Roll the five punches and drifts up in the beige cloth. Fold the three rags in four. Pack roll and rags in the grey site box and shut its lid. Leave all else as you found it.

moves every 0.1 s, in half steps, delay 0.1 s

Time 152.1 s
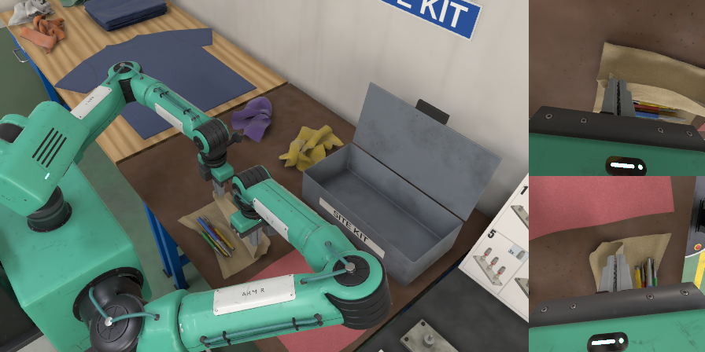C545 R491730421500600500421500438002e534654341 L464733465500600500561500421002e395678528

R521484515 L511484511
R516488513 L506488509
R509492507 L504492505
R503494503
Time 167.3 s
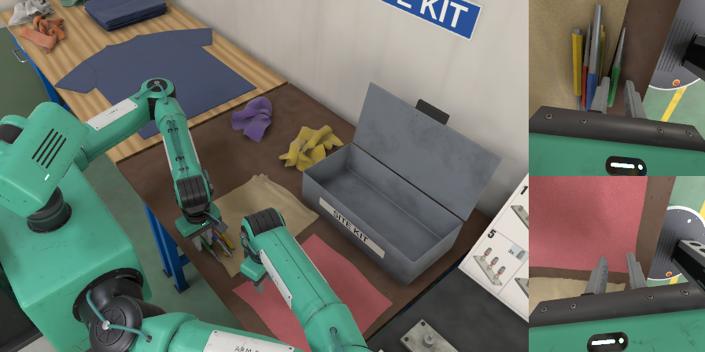C545 R496730389499600500440500420028e530660304 L454748429500600500421500439022e419685515

hold
L498498501500500500496
hold
L498498501500500500495
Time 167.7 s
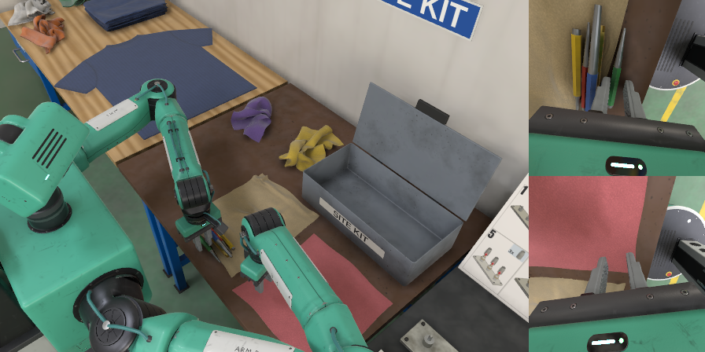C545 R496730389499600500440500420028e530660304 L454748429500600500421500439018e419685515

L498498501
L499498503500500500487
L501498502
hold
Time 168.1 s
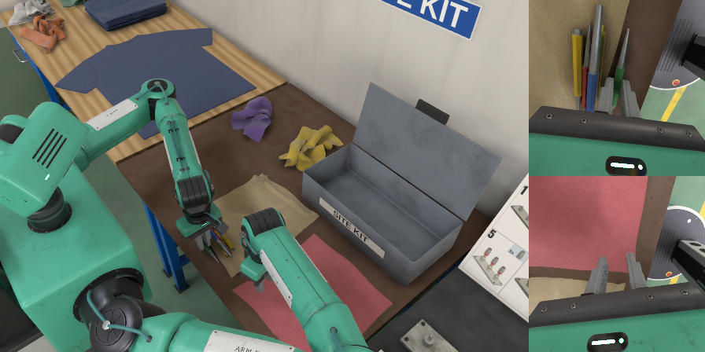C545 R496730389499600500440500420028e530660304 L454748429500600500421500439011e419685515

L498498501
hold
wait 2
L498490501
L498478501
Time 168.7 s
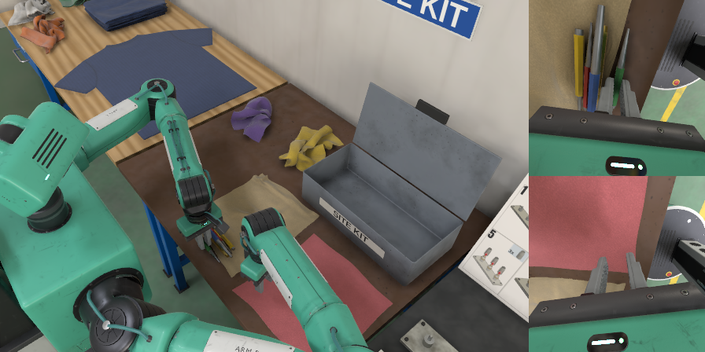C545 R496730390499600500440500420028e530660304 L454748429499600500421500439011e419685515

L497468499
L499462498
L500468500
L501478504
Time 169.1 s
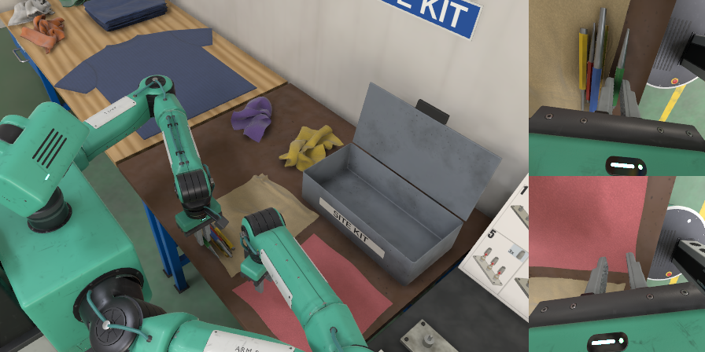C545 R496730390499600500440500420028e530660304 L455742429500600500421500439011e419682515

L508488510
L518494519
L525496526
L531496531
